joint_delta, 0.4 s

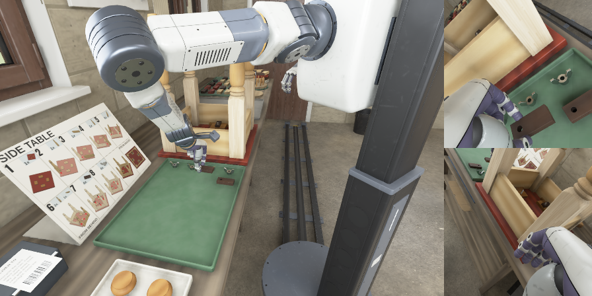R joints 30 49 -20 96 94 -91 -53, 477 -276 965, -12 7 -99, 17 98 5, 60, tips 15 9 124, 21 84 125, 4 85 126, -13 85 122, -28 87 109. L joints 48 92 -100 120 80 -10 -25, 317 348 825, 0 0 -100, -69 72 0, 11, tips 15 -30 124, 15 -66 125, 6 -44 63, -10 -43 56, -22 -41 51. Torso joints 754. Base. Camera -342 644 1284, 76 -45 -47, -52 -85 -3

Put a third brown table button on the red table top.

R499500500500499501499501t500500500i500500500m500500500r500501500l500500500 L652605462536855386165489t501490497i502510497m500500500r500500500l500500500 T501 B500500500
